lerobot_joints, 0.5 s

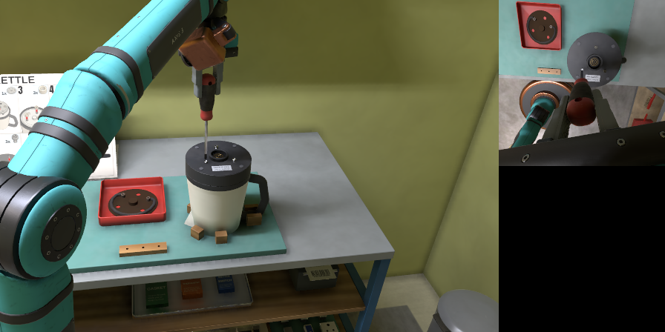R joints 56 1 74 0 105 131, 379 -473 397, 0 0 -100, -12 -99 0, 31. Base. Camera -412 10 811, 67 -51 -54, -57 -82 7
{"j1.pos": 56.2, "j2.pos": 0.5, "j3.pos": 74.1, "j4.pos": 0.2, "j5.pos": 105.2, "j6.pos": 130.7, "grip.pos": 28, "forward.pos": 0.0, "left.pos": 0.0, "turn_left.pos": 0.0}

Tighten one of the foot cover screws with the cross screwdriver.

{"j1.pos": 56.1, "j2.pos": 0.4, "j3.pos": 74.2, "j4.pos": 0.0, "j5.pos": 104.9, "j6.pos": 63.0, "grip.pos": 20, "forward.pos": 0.0, "left.pos": -0.1, "turn_left.pos": 0.0}
